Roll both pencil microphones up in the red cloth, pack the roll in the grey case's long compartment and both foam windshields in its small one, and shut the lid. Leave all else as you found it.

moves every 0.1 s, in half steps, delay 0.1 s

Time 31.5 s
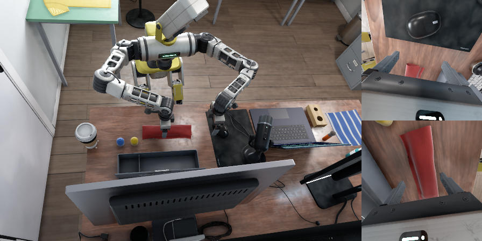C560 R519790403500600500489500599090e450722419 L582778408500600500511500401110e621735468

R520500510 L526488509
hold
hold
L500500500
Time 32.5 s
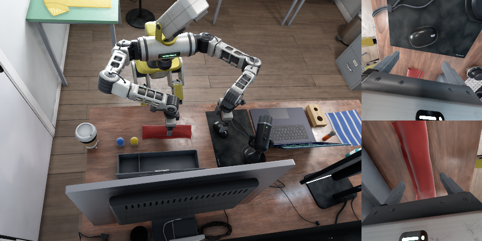C560 R524790406500600500489500599090e454722419 L588775411500600500511500401110e625735472

R499550506
R500548503
R501542502
R500534500500500500460
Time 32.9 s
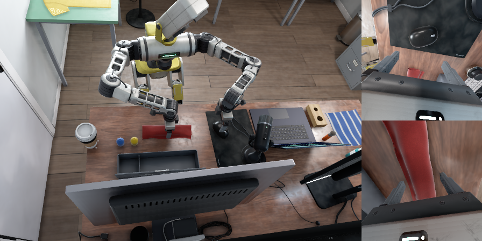C560 R523801407500600500489500599090e454726417 L588775411500600500511500401110e625735471

R499520498500500500460
R500506497500500500460
R500500497500500500490
R500502497500500500490
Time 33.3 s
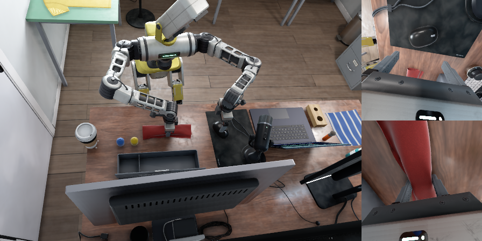C560 R523804406500600500489500599050e455729417 L588775411500600500511500401110e625735471

R500502497500500500490
R502502499500500500490
hold
hold
hold
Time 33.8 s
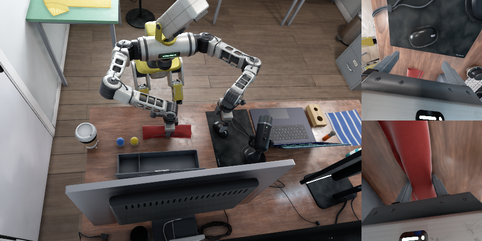C560 R524804406500600500489500599050e455729416 L588775411500600500511500401110e625735471

hold
R500476497
R501450494e494470509
R501422492
R501408484
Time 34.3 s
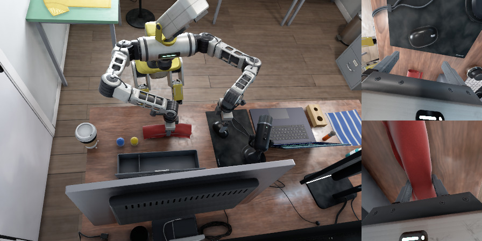C560 R524797405500600500489500599050e455726417 L588775411500600500511500401110e625735471

R504416458494500499500
R506438429489498498500
R506468409487498499500
R505490398486500498500
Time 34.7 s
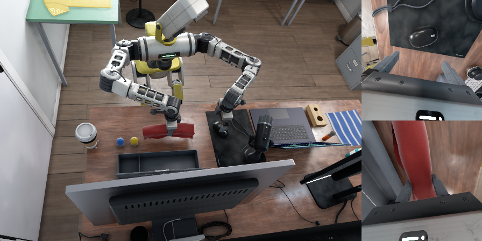C560 R524782394501600495488505599050e455720419 L588775411500600500511500401110e624735471

R506502392484500499500
R507502394484498499500
R508504398484498499500
R507510407485500496500
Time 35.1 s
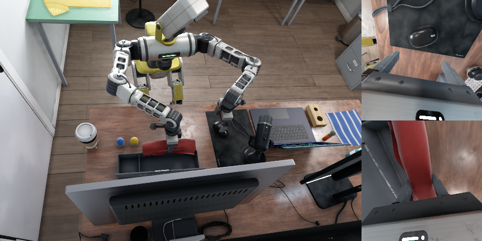C560 R526782372501599485488515598050e462724418 L588775411500600500511500401110e624735471

R506528429489500498500
R505546455
R504552475
R501546484
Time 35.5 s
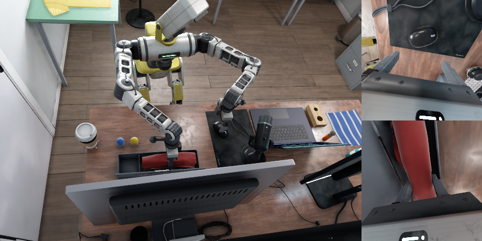C560 R527789358502598480488520597050e470730417 L588775411500600500511500401110e624735471

R501540487
R502540489
R503538490
R501530492
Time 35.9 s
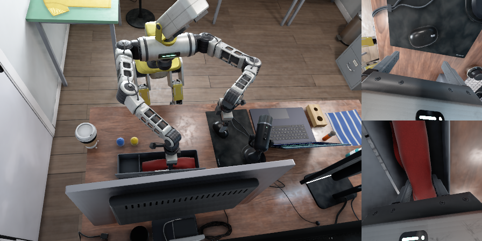C560 R527798356502598480488521597050e473736416 L588775411500600500511500401110e624735471

R499518496
hold
hold
R500498500
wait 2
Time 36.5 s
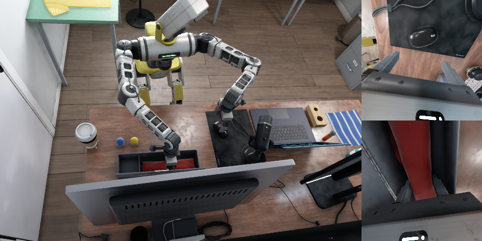C560 R527801355502598479488521597050e474739416 L588775411500600500511500401110e625735471

R500500500500500500510
R500500500500500500507
hold
hold
R500492503
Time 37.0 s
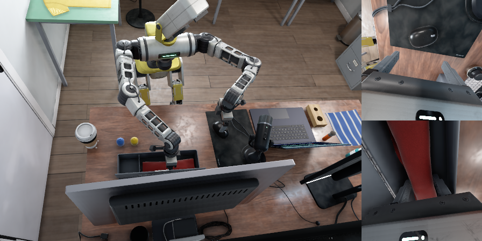C560 R527801355502598479488521597057e474739416 L588775411500600500511500401110e625735471

R500470507e494476502
R498444511e488462504
R497420517e485450506
R488418524500500500506
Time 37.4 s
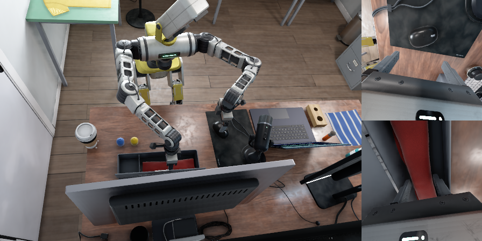C560 R527795356502598479488521597057e473734416 L588775411500600500511500401110e625735471

R464440538
R437470550
R421492554
R415504556
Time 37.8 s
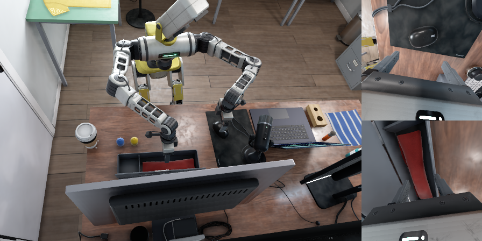C560 R520782364502598479488521597063e460724417 L588775411500600500511500401110e625735472

R413508557
R414508559
R415508556
R416510555
